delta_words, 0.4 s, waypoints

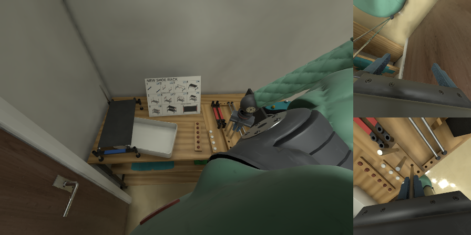R 352 666 471, 0 100 0, 89 0 -46, 11. L -302 956 -183, -26 87 42, -90 -5 -44, 110. Base. Head -38 50. Camera 1653, 0 77 64, 100 0 0

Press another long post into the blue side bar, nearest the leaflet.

R left 26 up 68 away 12 tipleft 1 close 11 L near 1 tipaway 0 B500500500 E501500
